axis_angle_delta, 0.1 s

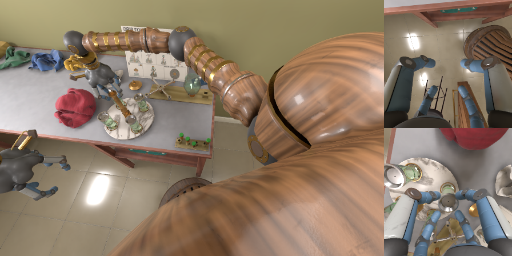R 794 36 990, 1 1 -100, 54 -84 0, 59, tips 0 -39 179, 39 0 180, 0 40 180, -42 0 179. L 460 360 1049, 0 0 -100, 0 -100 0, 90, tips 0 55 179, 55 0 179, 0 -55 179, -55 0 179. Base. Camera 91 -32 1609, 39 -26 -88, -55 -83 0

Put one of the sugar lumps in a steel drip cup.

right position: 0.5 -1.6 2.4; rotation: -0.16 0.17 0.97 0.5; gripper: 3.6; thumb: 0.0 1.3 -0.1; index: -1.3 0.0 -0.1; middle: 0.0 -1.4 -0.1; ring: 1.3 0.0 -0.1
left position: 0.0 0.0 0.0; rotation: 0.99 0.17 -0.03 0.1; gripper: 9.0; thumb: 0.0 0.0 0.0; index: 0.0 0.0 0.1; middle: 0.0 0.0 0.1; ring: 0.0 0.0 0.1
base: 0.0 0.0 0.0
